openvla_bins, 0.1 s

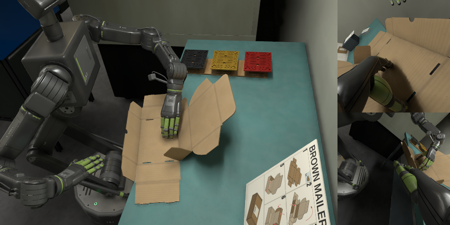R -300 249 953, 17 61 78, 39 -76 51, 29, tips 56 104 75, 26 141 100, 5 154 101, -17 145 98, -40 123 85. L 4 50 1135, 10 72 68, 31 -68 67, 96, tips 18 8 122, 21 -106 124, 4 -109 125, -13 -107 122, -28 -103 103. Base. Camera 1690, -11 -71 -69

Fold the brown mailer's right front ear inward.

131 132 139 128 128 128 77 128 128 128 128 128 128 128 128 129 128 128 128 128 128 128 130 128 128 127 133 132 228 128 128 127 128 128 128 128 128 128 128 128 128 128 128 128 128 128 128
